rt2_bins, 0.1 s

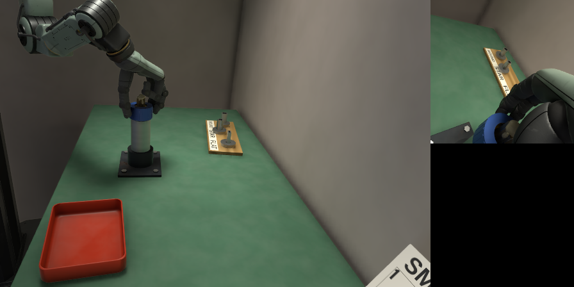R 347 -288 951, 0 0 -100, 90 44 0, 60, tips 19 16 149, 31 95 150, 8 95 150, -13 52 68. Camera 208 -1134 1245, 36 84 -41, 93 -35 10

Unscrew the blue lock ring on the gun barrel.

0 128 128 128 127 129 92 99 128 129 128 128 128 128 128 128 128 128 129 129
